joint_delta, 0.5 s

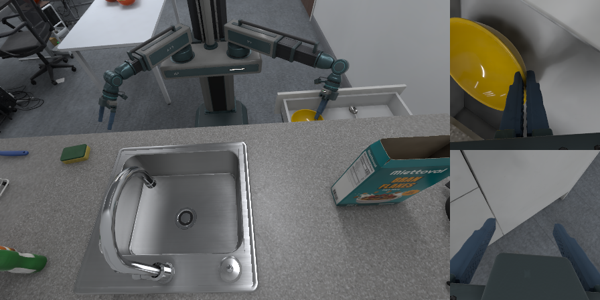R joints 40 2 25 0 -48 0, 498 -551 71, 51 -44 -74, -65 -76 0, 80. L joints 50 73 90 30 -86 -19, 511 539 42, 42 -27 -86, -43 78 -46, 3. Torso joints 519. Camera 1213 125 836, -55 -5 -83, 1 100 -7

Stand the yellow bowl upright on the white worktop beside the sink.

L530505505536495485497
